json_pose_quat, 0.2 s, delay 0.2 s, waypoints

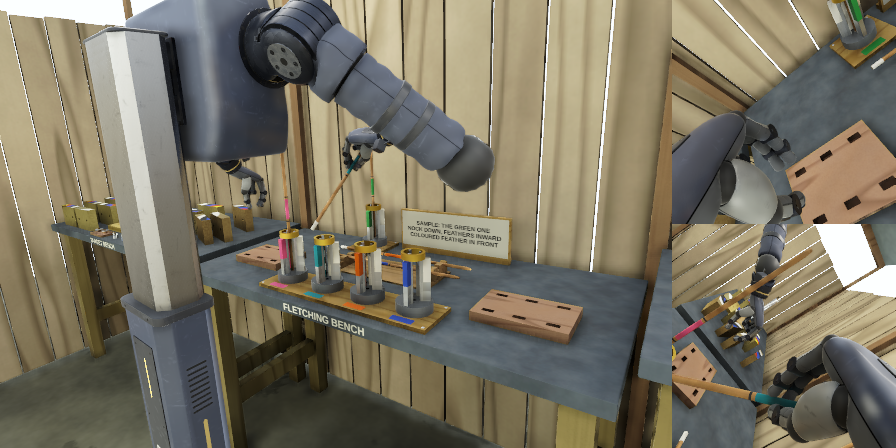R 453 17 1098, 25 57 -78, -24 82 52, 3, tips 14 37 124, 24 55 126, 6 55 125, -10 43 57, -21 42 52. L 392 404 966, 1 1 -100, -100 -6 -1, 28, tips 15 -25 125, 24 -68 126, 6 -69 126, -10 -40 66, -22 -39 60. Base. Camera -421 -744 1221, 70 67 -24, 68 -73 -6
{"right": {"position": [0.453, 0.017, 1.098], "rotation": [0.159, -0.079, 0.941, 0.290], "gripper": 0.003, "thumb": [0.014, 0.037, 0.124], "index": [0.024, 0.055, 0.126], "middle": [0.006, 0.055, 0.125], "ring": [-0.010, 0.043, 0.057], "little": [-0.021, 0.042, 0.052]}, "left": {"position": [0.392, 0.404, 0.966], "rotation": [0.006, -0.728, 0.686, -0.001], "gripper": 0.028, "thumb": [0.015, -0.025, 0.125], "index": [0.024, -0.068, 0.126], "middle": [0.006, -0.069, 0.126], "ring": [-0.010, -0.040, 0.066], "little": [-0.022, -0.039, 0.060]}, "base": [0.000, 0.000, 0.000]}

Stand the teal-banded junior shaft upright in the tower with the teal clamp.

{"right": {"position": [0.403, 0.032, 1.148], "rotation": [0.270, -0.305, 0.874, 0.263], "gripper": 0.000, "thumb": [0.016, 0.047, 0.121], "index": [0.022, 0.050, 0.124], "middle": [0.006, 0.052, 0.123], "ring": [-0.010, 0.042, 0.057], "little": [-0.021, 0.042, 0.051]}, "left": {"position": [0.392, 0.404, 0.965], "rotation": [0.003, -0.726, 0.688, -0.003], "index": [0.024, -0.068, 0.125], "middle": [0.006, -0.069, 0.125], "ring": [-0.011, -0.040, 0.066], "little": [-0.021, -0.039, 0.060]}, "base": [0.000, 0.000, 0.001]}
